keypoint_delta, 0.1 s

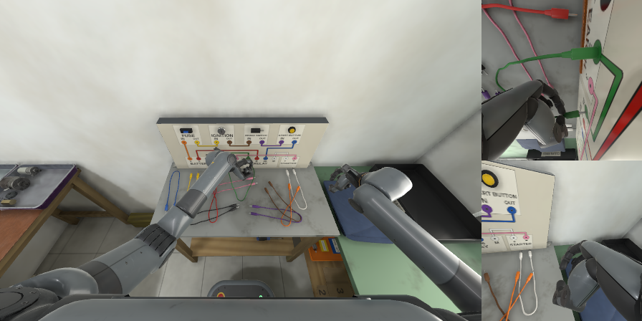R 352 532 344, -35 93 13, 58 10 81, 10, tips 17 28 108, 26 65 109, 6 44 75, -13 40 66. L 60 619 508, 86 15 50, -1 -95 31, 0, tips 16 -37 108, 24 -53 109, 6 -45 64, -14 -43 57. Base. Head 0 49. Camera 698, 0 75 66, 100 0 0

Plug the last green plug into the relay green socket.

R500500500502501503497500496t500500500i500500500m500500500r500500499 L495500499499498503499498504t502495497i499505497m500501500r500500499 B500500500 E501500
